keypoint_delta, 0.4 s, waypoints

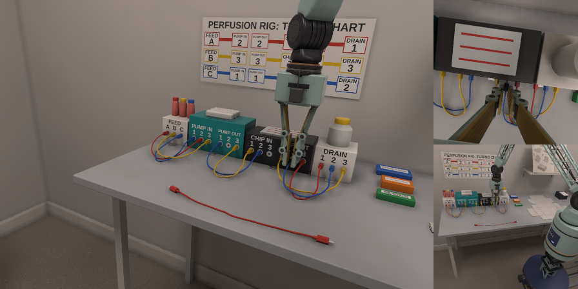R 230 287 764, 0 100 0, 89 0 -45, 11. Base. Camera 343, 2 32 95, 100 -6 0

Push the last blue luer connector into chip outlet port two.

R505500511512500495492500504 B500500500
